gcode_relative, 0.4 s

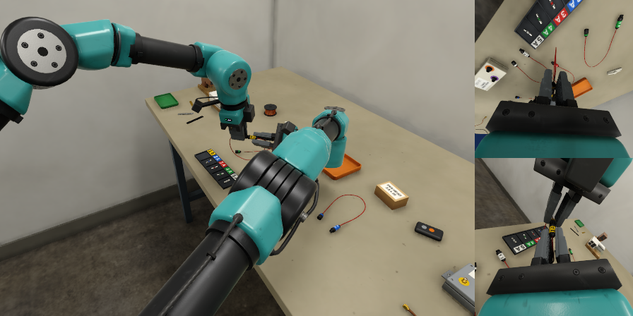R 794 -38 136, -21 98 -1, 69 16 70, 9. L 773 11 152, 18 2 -98, 96 22 18, 11. Camera 165 -393 600, 67 45 -59, 54 -84 -4

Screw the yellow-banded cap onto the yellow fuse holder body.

T1 G91 G1 X-7.9 Y-2.2 Z-3.4 A-11.7 B43.5 C-4.6 S0.0
T2 G91 G1 X0.0 Y0.0 Z0.0 A0.0 B0.0 C0.0 S0.0
